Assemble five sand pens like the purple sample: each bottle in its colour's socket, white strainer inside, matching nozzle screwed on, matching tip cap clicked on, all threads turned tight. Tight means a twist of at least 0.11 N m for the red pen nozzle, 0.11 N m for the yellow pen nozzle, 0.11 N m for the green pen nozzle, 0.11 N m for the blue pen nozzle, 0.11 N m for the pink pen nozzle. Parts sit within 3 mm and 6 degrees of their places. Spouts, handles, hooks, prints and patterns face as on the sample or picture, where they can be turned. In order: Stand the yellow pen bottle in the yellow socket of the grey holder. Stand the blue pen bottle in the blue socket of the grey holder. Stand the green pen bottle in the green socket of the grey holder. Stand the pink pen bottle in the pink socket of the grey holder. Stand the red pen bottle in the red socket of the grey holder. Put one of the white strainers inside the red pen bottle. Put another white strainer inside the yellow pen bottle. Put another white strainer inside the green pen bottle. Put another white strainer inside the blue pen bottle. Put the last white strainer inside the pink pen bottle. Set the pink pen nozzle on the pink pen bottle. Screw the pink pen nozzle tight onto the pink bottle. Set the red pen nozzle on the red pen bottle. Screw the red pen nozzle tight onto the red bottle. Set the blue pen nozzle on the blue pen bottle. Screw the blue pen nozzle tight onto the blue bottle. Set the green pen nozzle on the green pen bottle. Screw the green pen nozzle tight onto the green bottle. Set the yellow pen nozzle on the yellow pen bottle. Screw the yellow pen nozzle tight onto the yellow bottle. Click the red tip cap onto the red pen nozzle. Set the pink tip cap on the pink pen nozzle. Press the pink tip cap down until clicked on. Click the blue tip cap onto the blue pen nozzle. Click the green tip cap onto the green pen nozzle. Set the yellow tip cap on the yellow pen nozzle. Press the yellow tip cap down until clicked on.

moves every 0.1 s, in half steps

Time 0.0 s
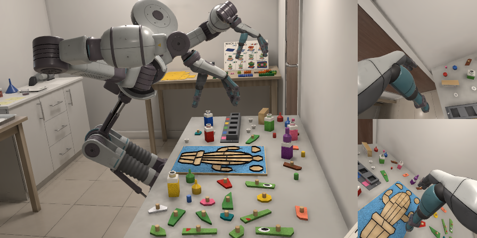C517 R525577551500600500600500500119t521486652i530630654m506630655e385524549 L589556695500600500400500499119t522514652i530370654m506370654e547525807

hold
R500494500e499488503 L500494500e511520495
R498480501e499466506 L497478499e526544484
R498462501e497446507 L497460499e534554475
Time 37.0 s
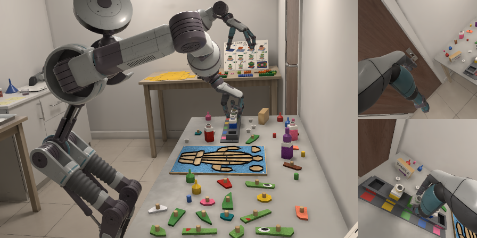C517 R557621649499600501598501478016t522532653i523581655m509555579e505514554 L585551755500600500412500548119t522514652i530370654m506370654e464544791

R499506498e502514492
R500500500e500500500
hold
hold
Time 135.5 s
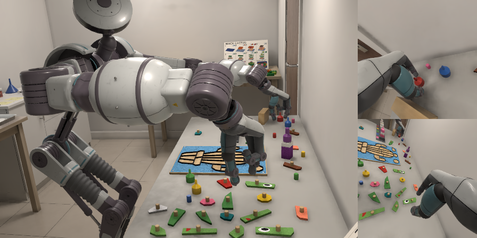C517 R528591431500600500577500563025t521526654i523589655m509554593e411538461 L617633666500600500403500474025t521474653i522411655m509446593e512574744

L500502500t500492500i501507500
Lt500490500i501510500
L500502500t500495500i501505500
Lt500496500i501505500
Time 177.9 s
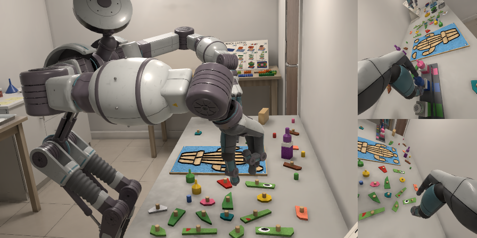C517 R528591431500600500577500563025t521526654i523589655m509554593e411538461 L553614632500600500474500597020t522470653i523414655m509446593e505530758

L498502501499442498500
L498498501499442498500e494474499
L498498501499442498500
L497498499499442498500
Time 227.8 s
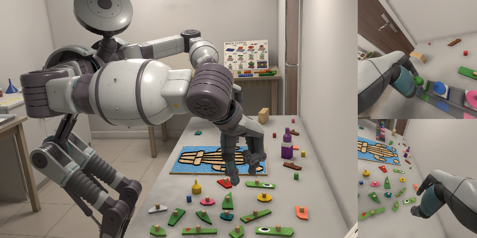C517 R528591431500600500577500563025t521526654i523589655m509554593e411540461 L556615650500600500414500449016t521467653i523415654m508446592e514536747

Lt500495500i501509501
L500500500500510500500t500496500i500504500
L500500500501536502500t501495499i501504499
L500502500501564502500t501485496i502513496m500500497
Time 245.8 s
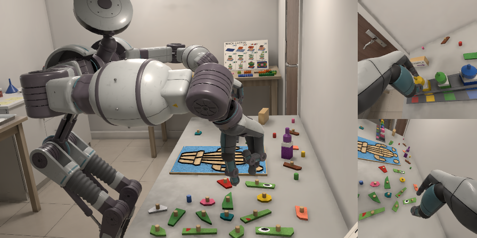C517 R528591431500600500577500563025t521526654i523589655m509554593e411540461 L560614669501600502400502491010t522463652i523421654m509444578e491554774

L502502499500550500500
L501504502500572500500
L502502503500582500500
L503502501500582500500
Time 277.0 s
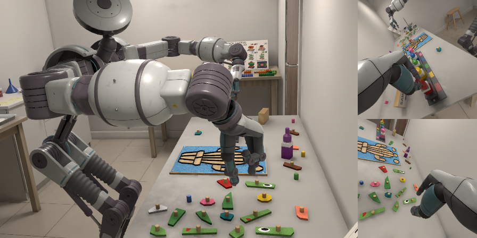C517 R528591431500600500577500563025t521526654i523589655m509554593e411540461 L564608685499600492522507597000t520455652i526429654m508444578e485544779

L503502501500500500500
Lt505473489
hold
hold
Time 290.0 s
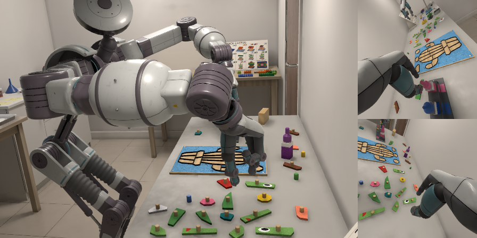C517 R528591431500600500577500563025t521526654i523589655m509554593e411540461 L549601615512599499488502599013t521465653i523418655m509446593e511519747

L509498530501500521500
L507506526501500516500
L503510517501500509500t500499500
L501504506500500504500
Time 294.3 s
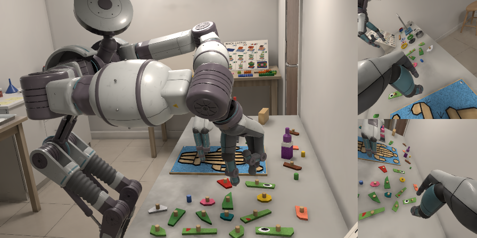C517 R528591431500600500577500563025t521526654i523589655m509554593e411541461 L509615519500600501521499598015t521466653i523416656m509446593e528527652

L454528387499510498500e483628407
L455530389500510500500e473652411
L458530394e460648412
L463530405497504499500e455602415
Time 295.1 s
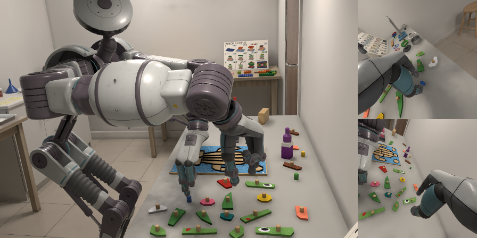C517 R528591431500600500577500563025t521526654i523589655m509554593e411540461 L495626486500600501528500596015t521466653i523416656m509446593e516562622

hold
hold
hold
L496514500
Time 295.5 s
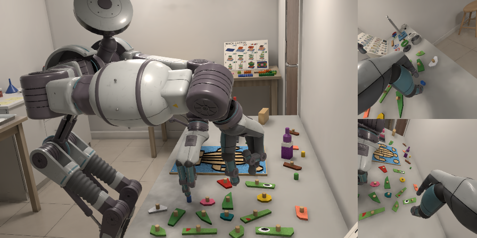C517 R528591431500600500577500563025t521526654i523589655m509554593e411540461 L496626486500600500528500596015t521466653i523416656m509446593e516562623

L492528498e494532501
L494536499e491546501
L499530498e491542501
L502518499
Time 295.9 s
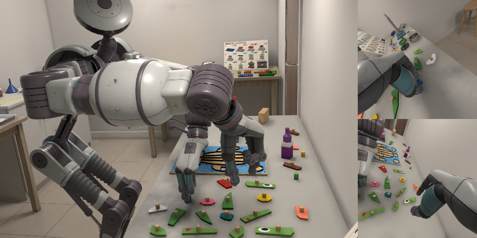C517 R528591431500600500577500563025t521526654i523589655m509554593e411540461 L495632486500600500528500596015t521466653i523416656m509446593e515569622

hold
hold
hold
Lt500496500i501505500
L500502500t500494500i501507500
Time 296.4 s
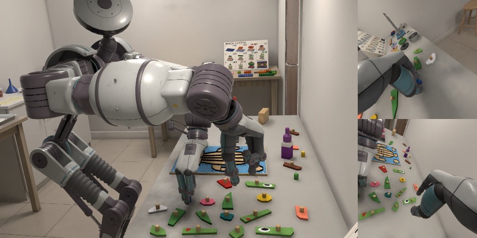C517 R528591431500600500577500563025t521526654i523589655m509554593e411540461 L495633486500600500528500596012t521464654i523418656m509446593e515570622

Li501507500
Lt500495500i501507500
Lt500495500i501507500
Lt500495500i501507500
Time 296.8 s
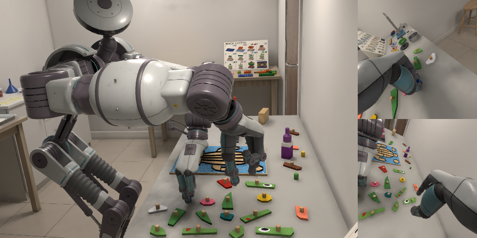C517 R528591431500600500577500563025t521526654i523589655m509554593e411540461 L495633486500600500528500596002t521459654i524426656m509446593e515570622

Lt500499499i500503499
Lt501495498i501507497m500500498
L500502500t501489497i501511496m500501496
L501498502t501486496i502514495
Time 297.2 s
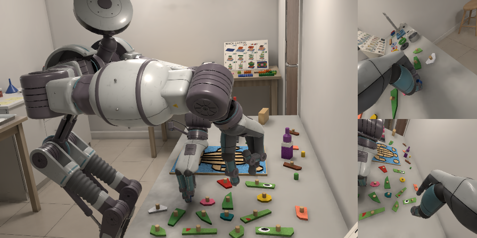C517 R528591431500600500577500563025t521526654i523589655m509554593e411540461 L495633486500600500528500596000t521458653i524428655m509446590e515570622

L501484506m500500496
L507470515t502487496m500500496
L514464538m500500496
L525466564m500500496e538482566
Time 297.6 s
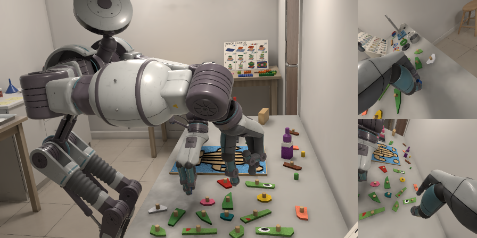C517 R528591431500600500577500563025t521526654i523589655m509554593e411540461 L496628491501600500528500596000t520457653i524428655m509446586e517568626

L537466590500498500500e548478590
L544464607501496502500t503487496m500500496e549478603
L547466614501494502500e547478614
L548468616501492502500m500500497e541478620
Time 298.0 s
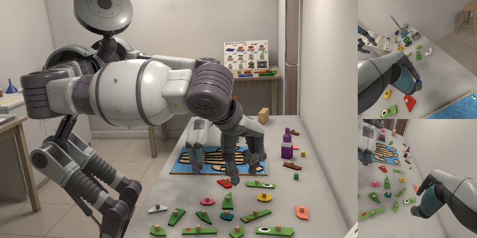C517 R528591431500600500577500563025t521526654i523589655m509554593e411540461 L505621512501600500525500597000t521457653i524428655m509446581e527564646

L545470615501492502500m500499498e534480620
L545470615501492502500e527484620
L546470617503492501500m500498498e520482617
L548470616503492501500e514480618
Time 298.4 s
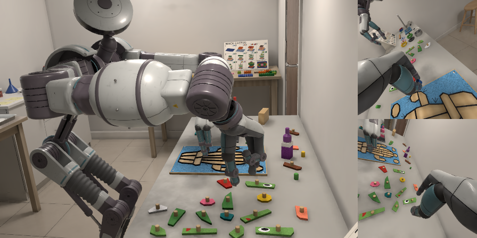C517 R528591431500600500577500563025t521526654i523589655m509554593e411540461 L514615535501600500519500598001t521457653i524428655m509444579e532560670

L548470616503492501500e508480617
L547470614501492502500e502482614
L547470614501492502500e496484615
L548470616503492501500e490482617
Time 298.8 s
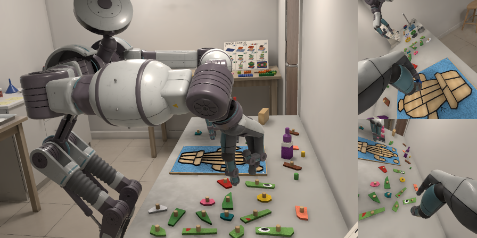C517 R528591431500600500577500563025t521526654i523589655m509554593e411540461 L523609558501600499514500599001t521457653i524428655m509444579e533556694

L546470617503492501500e484484615
L546470617503492501500e479484611
L547470614501492502500e474486610
L547470614501490502500e469486606
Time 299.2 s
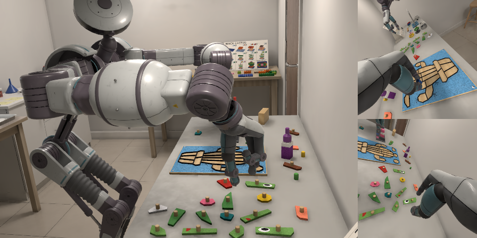C517 R528591431500600500577500563025t521526654i523589655m509554593e411540461 L532603581501600500508500600001t521457653i524428655m509444579e529554717

L547470614503490501500e464486606
L548470616503492501500e460486600
L547470614502492499500e457488594
L547470614500492500500e452488593
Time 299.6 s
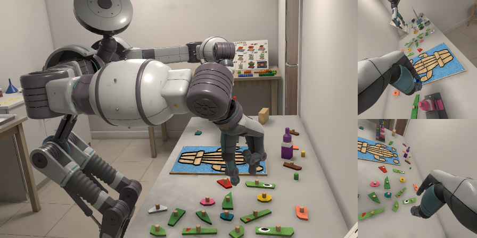C517 R528591431500600500577500563025t521526654i523589655m509554593e411540461 L541597604501600500502500600001t521457653i524428655m509444579e520551737

L546478617501492502500e450492587
L547480614501494502500e448492584
L543496605503496501500
L538508592t504487496i502513496
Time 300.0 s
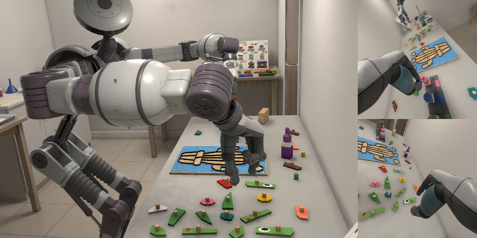C517 R528591431500600500577500563025t521526654i523589655m509554593e411540461 L550594626501600500498500600001t521457653i524429655m509444579e510550754

L526526561503498501500
L513536532
L504526510
hold
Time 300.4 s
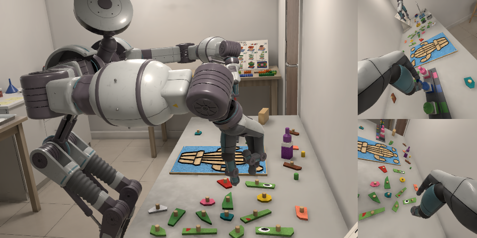C517 R528591431500600500577500563025t521526654i523589655m509554593e411540461 L552600633500600501497499600001t522457653i524428655m509444579e506553759

hold
hold
hold
L502504499499500498500
L503508498496500498500
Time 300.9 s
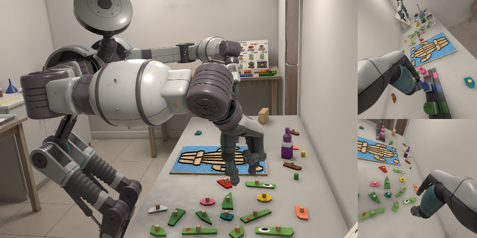C517 R528591431500600500577500563025t521526654i523589655m509554593e411540461 L552600633501600501497499600001t522457653i524428655m509444579e506553759

L503510498496500498500
L502510499496500498500
L500510500
L500512500
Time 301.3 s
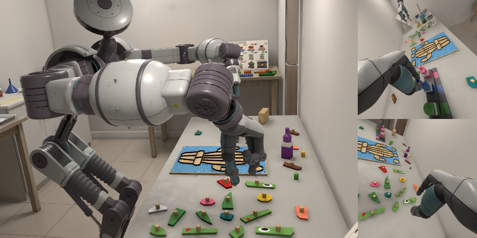C517 R528591431500600500577500563025t521526654i523589655m509554593e411540461 L553602632502600499497501600001t522457653i524428655m509444579e505555760

L500512500e500496500
L500512500
L500510500
L500508500
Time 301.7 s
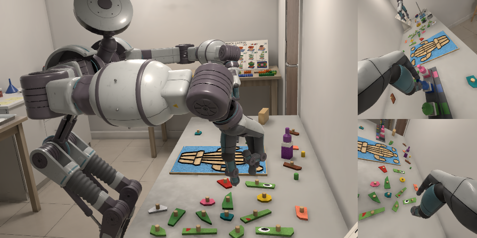C517 R528591431500600500577500563025t521526654i523589655m509554593e411540461 L553604632502600499497501600001t522457653i524428655m509444579e505555760

L500510500
L500508500
hold
hold
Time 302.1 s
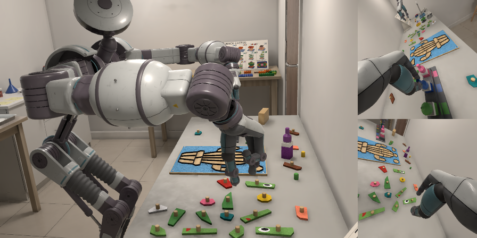C517 R528591431500600500577500563025t521526654i523589655m509554593e411540461 L553605632502600499497501600001t522457653i524428655m509444579e505555760

Lt503484495i503516494m500500501
L500504500t504475491i505525490
L500506500t504470488i505529487
L500508500i503529487
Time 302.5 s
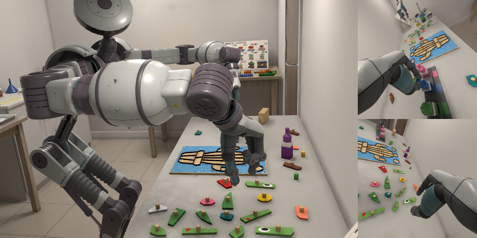C517 R528591431500600500577500563025t521526654i523589655m509554593e411540461 L553606632502600499497501600000t517454652i530430655m509444579e505556760

L500508500t508473489i499529486m500500499
L500510500t512473490i502529487
L500512500
L500514500
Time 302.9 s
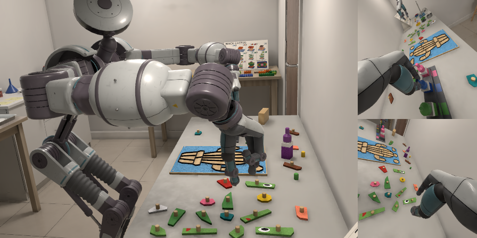C517 R528591431500600500577500563025t521526654i523589655m509554593e411540461 L553608632502600498497502600000t518456653i525430655m509444579e505556760

L500514500
L501518502t511471488i505528488
L501520502
L501522502
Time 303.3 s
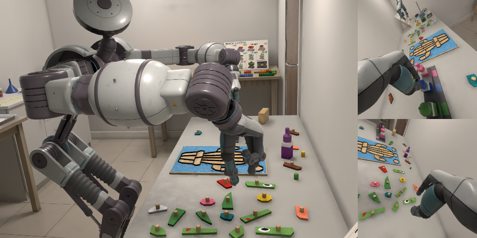C517 R528591431500600500577500563025t521526654i523589655m509554593e411540461 L553608632503600498497502600000t518456652i524430655m509444578e505557760

L503502501500500500500
Lt506472489i505529487
hold
hold
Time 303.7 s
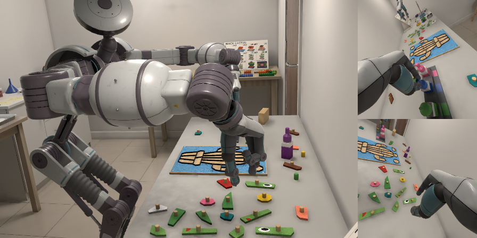C517 R528591431500600500577500563025t521526654i523589655m509554593e411540461 L553608632503600498497502600000t518456652i527430655m509444578e504557760

hold
hold
Lt507474490
L500504500500502500500t504487496i501514495
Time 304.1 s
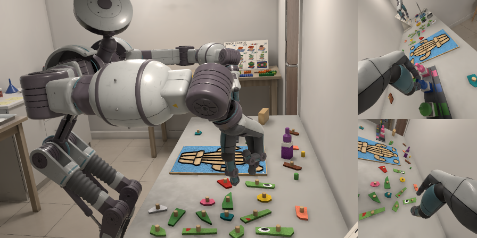C517 R528591431500600500577500563025t521526654i523589655m509554593e411540461 L553608632503600498497502600000t517456652i527430655m509444578e504557760

L500502500500504500500t501500500i500499500
Lt501500500
Lt501500500i500499500
Lt501500500
L500498500t501501500i500499500
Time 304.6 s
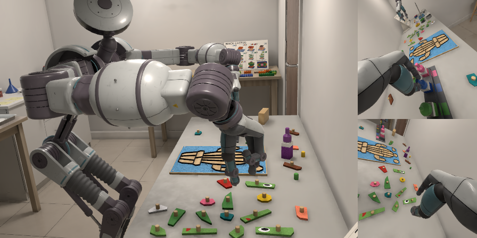C517 R528591431500600500577500563025t521526654i523589655m509554593e411540461 L553608632503600498499502600002t517458653i527428655m509444578e505557760

L502478499t501505500i499494500m500500501
L501456494500496500500t503509500i498489499m500501507
L505440478500494500500t503509500i496490499m500502509
L510440459502494499500t502504501i497494500m500502509e528470469
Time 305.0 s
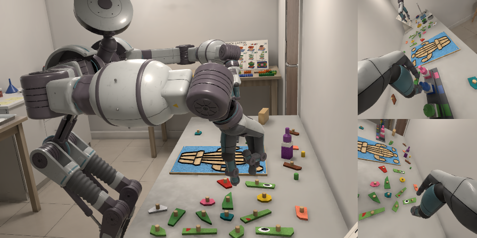C517 R528591431500600500577500563025t521526654i523589655m509554593e411540461 L553601631503600498496502600014t520466653i525419655m509445584e506555759

L518456430503492501500i498499500m500500507e546472441
L524476410501488502500t501499500m500500505e552480428
L529500391500482500500t501499500e558492411
L531516382500476500500e556496404
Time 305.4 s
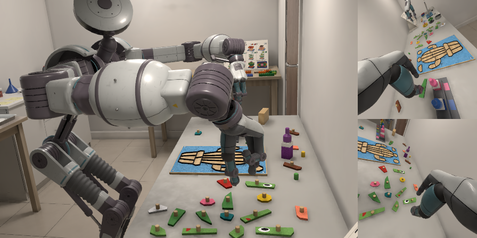C517 R528591431500600500577500563025t521526654i523589655m509554593e411540461 L558595614502600499489501599014t521467653i523417655m509446592e516551746

L531526378500474500500m499500501e553498399
L530532381499474498500e548502398
L532532380499474498500e542504397
L530534381499474498500e538508390
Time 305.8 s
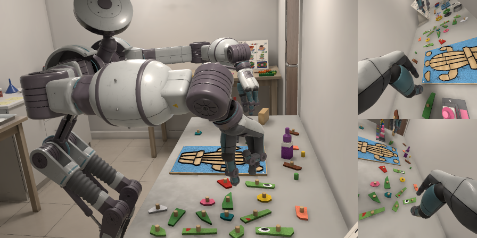C517 R528591431500600500577500563025t521526654i523589655m509554593e411540461 L564601590501600500471500596014t521466653i523418655m508446593e526551725

L532532380499472498500e533508386
L532536380499472498500e528510384
L532536380499474498500e523510380
L532534380499474498500e516510377
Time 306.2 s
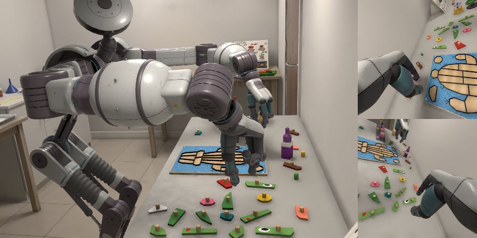C517 R528591431500600500577500563025t521526654i523589655m509554593e411540461 L570608566500600500454500589014t521466653i523418655m508446593e532552701

L532534380499474498500e510510374
L532534380499474498500e502514370
L532534380501474497500e494514365
L532534380500474496500e486516363
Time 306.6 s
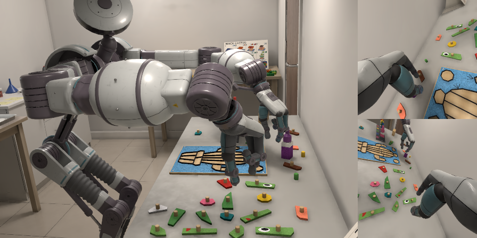C517 R528591431500600500577500563025t521526654i523589655m509554593e411540461 L576613545499600501441499581014t521466653i523418655m508446593e533554674

L530538381498474497500e479514363
L531538382499476498500
L529538391499482498500
L526536404498488497500
